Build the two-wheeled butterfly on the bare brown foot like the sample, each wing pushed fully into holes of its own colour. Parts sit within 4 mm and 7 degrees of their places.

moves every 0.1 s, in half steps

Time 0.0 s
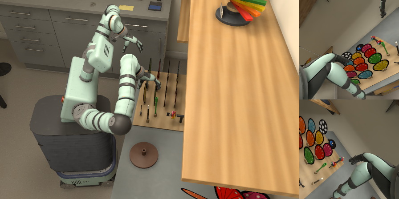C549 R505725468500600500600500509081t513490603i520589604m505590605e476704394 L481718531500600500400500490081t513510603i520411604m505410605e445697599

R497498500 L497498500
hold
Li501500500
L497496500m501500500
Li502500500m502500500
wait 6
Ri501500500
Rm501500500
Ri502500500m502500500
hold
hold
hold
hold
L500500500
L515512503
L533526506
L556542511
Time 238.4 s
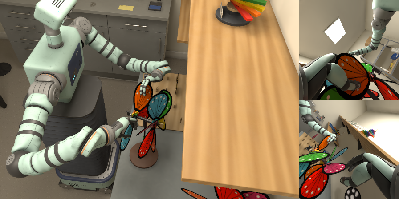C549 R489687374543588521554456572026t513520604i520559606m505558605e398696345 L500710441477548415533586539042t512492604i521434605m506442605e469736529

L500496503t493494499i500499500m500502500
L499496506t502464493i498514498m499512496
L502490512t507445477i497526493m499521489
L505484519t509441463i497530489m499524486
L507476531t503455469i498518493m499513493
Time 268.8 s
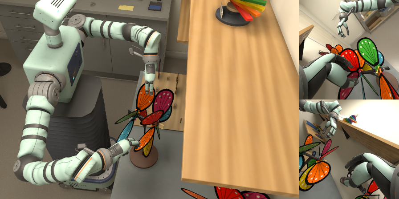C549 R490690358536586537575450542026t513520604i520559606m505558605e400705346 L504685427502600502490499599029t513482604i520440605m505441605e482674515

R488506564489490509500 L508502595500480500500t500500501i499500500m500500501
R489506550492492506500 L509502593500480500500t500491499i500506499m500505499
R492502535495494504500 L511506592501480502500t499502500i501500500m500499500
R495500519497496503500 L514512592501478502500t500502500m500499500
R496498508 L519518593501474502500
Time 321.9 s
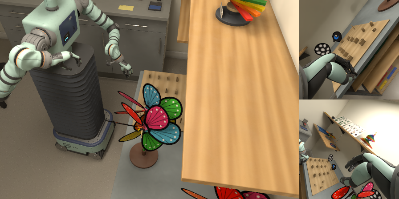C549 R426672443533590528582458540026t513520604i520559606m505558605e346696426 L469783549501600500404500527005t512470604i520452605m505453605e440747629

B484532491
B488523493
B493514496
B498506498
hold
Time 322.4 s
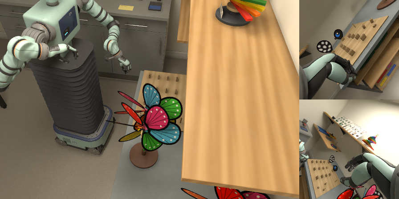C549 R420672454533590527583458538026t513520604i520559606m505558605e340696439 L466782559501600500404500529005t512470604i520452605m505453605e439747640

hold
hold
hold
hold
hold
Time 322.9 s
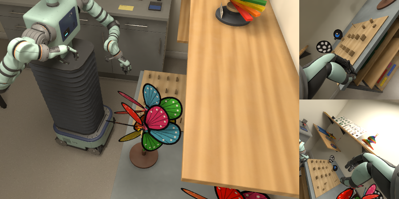C549 R421672454533590527583458538026t513520604i520559606m505558605e340696439 L467783559500600501404500529005t512470604i520452605m505453605e439747640

hold
hold
R507512512 L510480500496500498500
R516530526 L520458499492498496500
R529548538 L532438497489496496500
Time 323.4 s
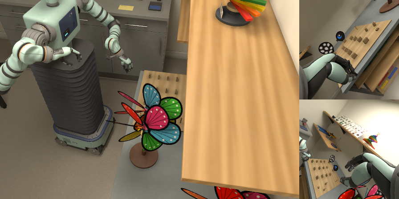C549 R424677456533590527583458538026t513520604i520559606m505558605e340698439 L470777558502600497404503528005t512470604i520452605m505453605e440746640

R537560548 L542424494485496494500
R541568549 L548416492482496494500e530472499
R541572549 L549414491482494494500e533468496
R542572551 L548412492484494493500e531470493
R542572551 L548412492482496491500e528470493
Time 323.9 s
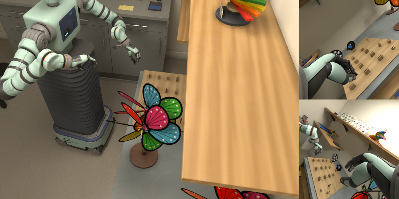C549 R436697470533591527583459538026t513520604i520559606m505558605e343707440 L484754554508598481403512523005t512470604i520452605m505453605e448739639

R540572552 L548412492481496492500e528468493
R542572554 L548412492482496494500
R543570553 L548414492484494493500t501492497
R542572551e539546512 L546414493482494491500
R542572551e542556517 L548412492481496492500
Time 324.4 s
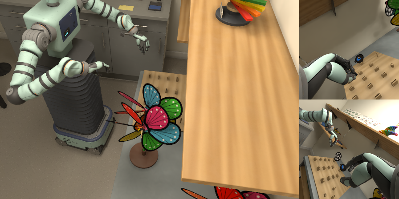C549 R448718483533590527583459538026t513520604i520559606m505558605e351718442 L498730551515593465404522515005t513470604i520452605m505453605e456730636

R542572551e543556521 L548412492481496492500
R542572551e544558526 L546414493481494492500
R542572551e544560534 L546412493484494493500
R542574551e544562541 L548412492484496493500
R542572551e541560547 L548414492482496491500
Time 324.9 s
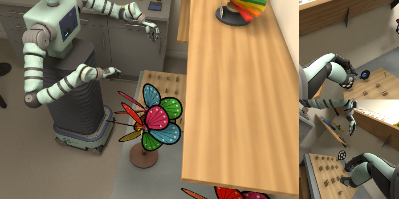C549 R460739497533590527583458538026t513520604i520559606m505558605e363734450 L512706547522585452405529507005t513470604i520452605m505453605e462719631

R541570549e539558548 L545418494481494492500
R537564545e534550547 L540422495484496493500
R529550536 L530440496488496495500
R519532523 L520458496492496496500
R507514512 L509478498495498497500
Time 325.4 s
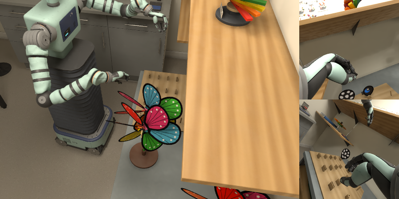C549 R469753506533590527583458538026t513520604i520559606m505558605e370745460 L522690545528577443406534500005t513470604i520452605m505453605e466710626

R499502506
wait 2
R498496501
hold
R499496498
hold
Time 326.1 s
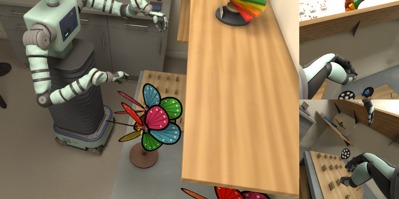C549 R469753506533590527583458538026t513520604i520559606m505558605e370746461 L522690545528577443406534499005t513470604i520452605m505453605e466710626

hold
L497496503
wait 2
R498502501e503492487 L498502501
R498518501e505482465 L498518501e499534483
R498534501e508484452 L500536500501502502500e497564471
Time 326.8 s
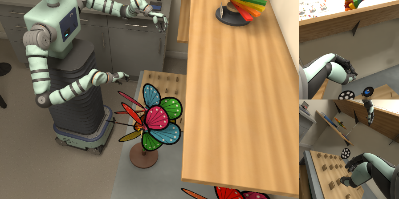C549 R469754506533590527583458538026t513520604i520559606m505558605e370744457 L522691545529577443406534499005t513470604i520452605m505453605e465713624

R500544500e510494456 L501546502e499574470
R500542500e512500461 L501544502e499574470
R498532501e513500466 L497532503499498498500e501568466
R497514503e514492470 L493514504e498552463
Re510484481 Le495528468
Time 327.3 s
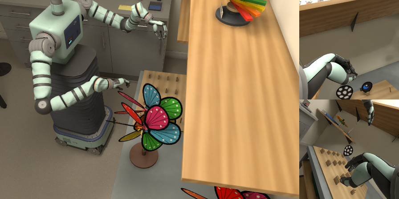C549 R469766506533590527583458538026t513520604i520559606m505558605e373743447 L522703545528577443406534500005t513470604i520452605m505453605e465732615

L494492502
hold
hold
hold
B502500500
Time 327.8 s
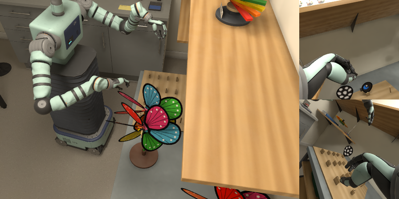C549 R469766506533590527583458538026t513520604i520559606m505558605e373741446 L521702545528577443406534500005t513470604i520452605m505453605e464733613

B510501500
B523502499
B535503499
B545504499
B553504499
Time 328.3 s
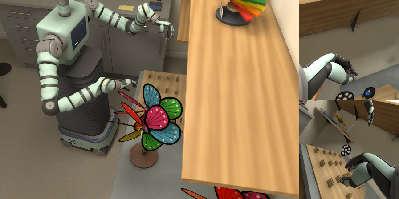C549 R482766503534590527583458538026t513520604i520559606m505558605e388741443 L535702542528577443406534500005t513470604i520452605m505453605e479733611

B557504499
B556504499
B552504499
B546504499
B536503499
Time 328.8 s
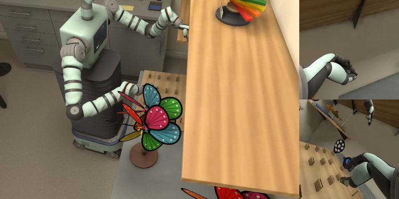C549 R512766497533591527583459537026t513520604i520559606m505558605e416741438 L565703536528577443406534500005t513470604i520452605m505453605e508733605

B524502500
B511501500
hold
hold
hold
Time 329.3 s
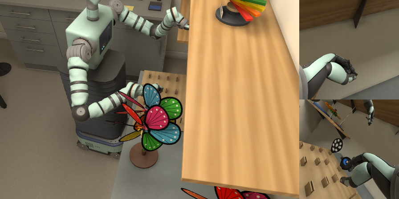C549 R517765496534590527583458537026t513520604i520559606m505558605e422741437 L570702535528577443406534500005t513470604i520452605m505453605e514733604

hold
hold
hold
hold
hold
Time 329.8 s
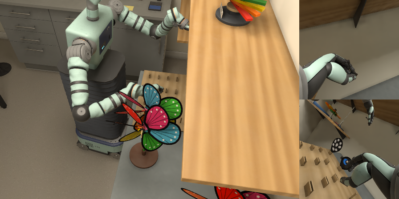C549 R518766496533590527583459537026t513520604i520559606m505558605e422741437 L571703535528577443406534500005t513470604i520452605m505453605e514733604

hold
hold
hold
hold
hold
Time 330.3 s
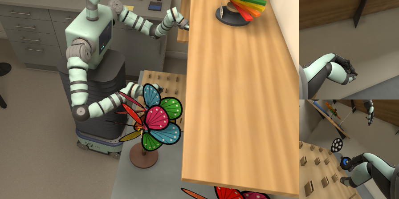C549 R518766496533590527583458537026t513520604i520559606m505558605e422741437 L571702535528577443406534500005t513470604i520452605m505453605e514733604

hold
R502500519499506498500
R509504539495514497500
R516508557493522495500
R523510569492528494500
